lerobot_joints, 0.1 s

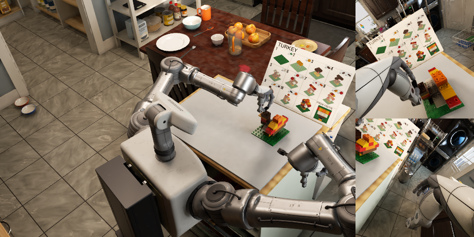R joints 104 87 -99 130 -112 59 -106, 503 -259 156, 0 0 -100, 100 0 0, 74, tips 11 6 134, 25 96 135, 7 96 135, -11 43 71. L joints 76 56 -73 118 50 -76 92, 676 131 143, 2 -13 -99, -99 -13 -1, 13, tips 16 -31 123, 18 -72 124, 7 -48 68, -11 -46 60. Torso joints 710. Base. Camera -313 -732 1291, 38 64 -67, 80 -59 -11
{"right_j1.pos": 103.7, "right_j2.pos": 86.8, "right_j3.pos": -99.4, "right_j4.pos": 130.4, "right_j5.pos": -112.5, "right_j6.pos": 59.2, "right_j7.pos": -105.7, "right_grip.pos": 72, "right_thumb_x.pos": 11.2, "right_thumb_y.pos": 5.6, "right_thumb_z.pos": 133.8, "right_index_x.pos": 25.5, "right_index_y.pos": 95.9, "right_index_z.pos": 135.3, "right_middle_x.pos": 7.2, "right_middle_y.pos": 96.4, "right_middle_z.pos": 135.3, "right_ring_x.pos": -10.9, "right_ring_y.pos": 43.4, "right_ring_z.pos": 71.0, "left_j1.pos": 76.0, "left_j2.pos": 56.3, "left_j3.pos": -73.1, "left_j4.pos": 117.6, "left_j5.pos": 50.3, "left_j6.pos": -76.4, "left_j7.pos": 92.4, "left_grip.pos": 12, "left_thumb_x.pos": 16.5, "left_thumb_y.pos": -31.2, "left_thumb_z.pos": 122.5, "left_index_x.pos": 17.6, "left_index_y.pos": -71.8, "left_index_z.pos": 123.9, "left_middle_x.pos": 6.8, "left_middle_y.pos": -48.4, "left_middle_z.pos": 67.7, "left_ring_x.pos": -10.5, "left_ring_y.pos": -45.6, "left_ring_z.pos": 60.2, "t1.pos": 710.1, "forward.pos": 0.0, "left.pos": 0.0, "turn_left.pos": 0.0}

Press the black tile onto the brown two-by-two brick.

{"right_j1.pos": 103.7, "right_j2.pos": 86.8, "right_j3.pos": -99.4, "right_j4.pos": 130.5, "right_j5.pos": -112.5, "right_j6.pos": 59.2, "right_j7.pos": -105.6, "right_grip.pos": 72, "right_thumb_x.pos": 11.5, "right_thumb_y.pos": 5.2, "right_thumb_z.pos": 133.8, "right_index_x.pos": 25.9, "right_index_y.pos": 95.7, "right_index_z.pos": 135.3, "right_middle_x.pos": 7.2, "right_middle_y.pos": 95.7, "right_middle_z.pos": 135.3, "right_ring_x.pos": -10.9, "right_ring_y.pos": 43.7, "right_ring_z.pos": 70.8, "left_j1.pos": 74.9, "left_j2.pos": 56.7, "left_j3.pos": -73.1, "left_j4.pos": 118.4, "left_j5.pos": 49.7, "left_j6.pos": -75.4, "left_j7.pos": 92.0, "left_grip.pos": 0, "left_thumb_x.pos": 16.5, "left_thumb_y.pos": -38.2, "left_thumb_z.pos": 120.5, "left_index_x.pos": 18.6, "left_index_y.pos": -63.8, "left_index_z.pos": 120.9, "left_middle_x.pos": 6.8, "left_middle_y.pos": -48.1, "left_middle_z.pos": 68.2, "left_ring_x.pos": -10.5, "left_ring_y.pos": -45.6, "left_ring_z.pos": 60.2, "t1.pos": 710.1, "forward.pos": 0.0, "left.pos": 0.0, "turn_left.pos": 0.0}
